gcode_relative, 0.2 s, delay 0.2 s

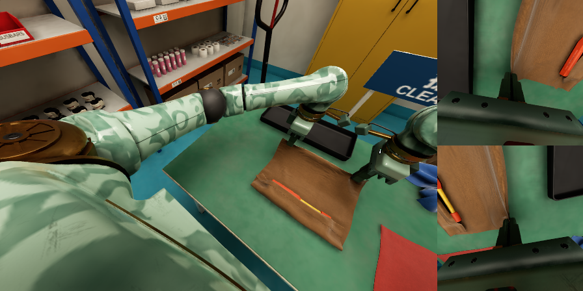R 576 -152 866, -2 0 -100, 100 1 -2, 2. L 576 55 866, -2 0 -100, -100 -2 2, 2. Base. Head 40 53. Camera 166 47 1267, 47 39 -80, 64 -77 0

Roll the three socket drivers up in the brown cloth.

T1 G91 G1 X-15.1 Y-0.3 Z18.9 A0.0 B0.0 C0.0 S0.0
T2 G91 G1 X-14.4 Y-0.3 Z19.6 A0.0 B0.0 C0.0 S0.0
